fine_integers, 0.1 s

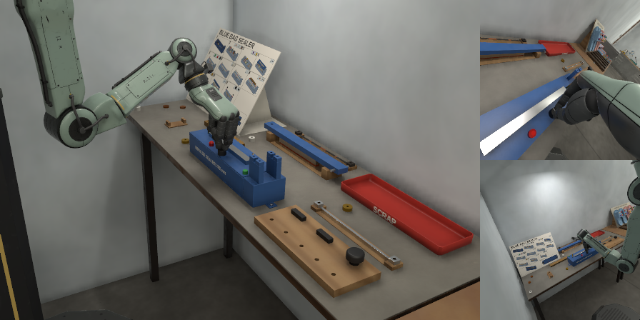R 471 -65 97, 0 0 -100, 32 -95 0, 0, tips 19 49 149, 22 66 150, 8 53 77, -13 50 69. Base. Camera -225 -1154 671, 51 74 -43, 83 -56 2
47141,-6474,9701,-30975,-5046,12,0,1850,4851,14913,2184,6606,15044,842,5331,7731,-1332,4964,6883,0,0,0

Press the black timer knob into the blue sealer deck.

49326,-5000,10994,-30921,-5732,496,1020,1950,3052,14912,1984,8107,15044,742,5231,8731,-1332,4864,7783,5,0,0
